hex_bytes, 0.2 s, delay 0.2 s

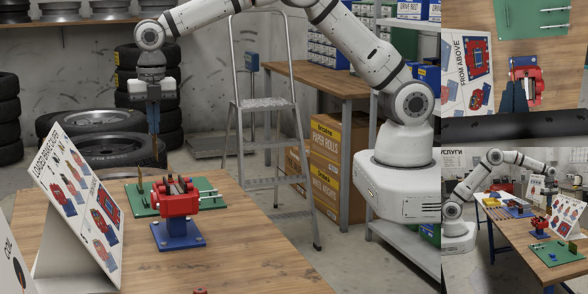R -170 344 1450, -1 100 0, 97 0 25, 0. Base. Camera 589, -1 26 96, 100 3 0

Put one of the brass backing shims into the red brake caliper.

6C481E8B1800800800FEE800800800
